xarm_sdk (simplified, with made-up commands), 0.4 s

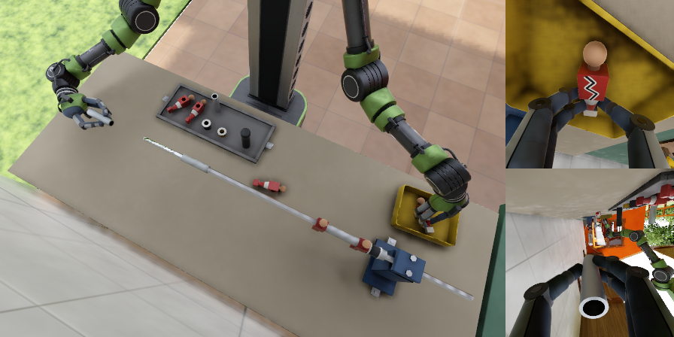R 651 -280 127, 1 100 0, -100 1 0, 12, tips 0 -17 144, 12 13 146, -12 14 146. L 464 784 25, 33 12 -94, -47 88 -5, 12, tips 0 17 145, 12 -14 146, -12 -10 146. Base. Camera 838 361 889, -31 -16 -94, -45 89 -1
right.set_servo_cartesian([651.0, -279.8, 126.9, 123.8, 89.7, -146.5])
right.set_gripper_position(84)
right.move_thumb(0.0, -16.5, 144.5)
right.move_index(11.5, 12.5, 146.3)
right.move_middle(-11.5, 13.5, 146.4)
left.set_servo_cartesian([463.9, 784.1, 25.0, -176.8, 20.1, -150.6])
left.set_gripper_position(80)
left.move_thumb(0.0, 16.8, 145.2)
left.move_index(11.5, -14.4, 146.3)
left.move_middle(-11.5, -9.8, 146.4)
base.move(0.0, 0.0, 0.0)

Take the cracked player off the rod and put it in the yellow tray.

right.set_servo_cartesian([650.9, -279.7, 127.1, 109.7, 89.8, -160.7])
right.set_gripper_position(0)
right.move_thumb(0.0, -5.1, 139.9)
right.move_index(11.5, 6.0, 143.9)
right.move_middle(-11.5, 1.0, 141.3)
left.set_servo_cartesian([464.6, 783.8, 23.9, -176.8, 20.0, -150.6])
left.set_gripper_position(101)
left.move_thumb(0.0, 18.9, 145.3)
left.move_index(11.5, -17.0, 146.7)
left.move_middle(-11.5, -12.1, 146.6)
